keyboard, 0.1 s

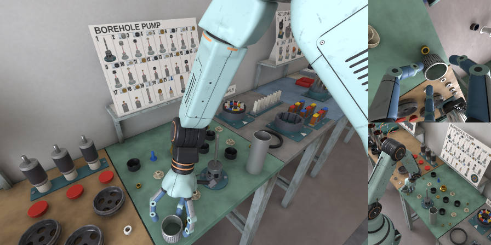R -39 495 272, -16 93 -34, -39 -37 -84, 69, tips 0 -23 147, 45 26 147, -45 26 147. Base. Camera 1336, -2 55 84, 100 3 0

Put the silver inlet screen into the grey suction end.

> f3
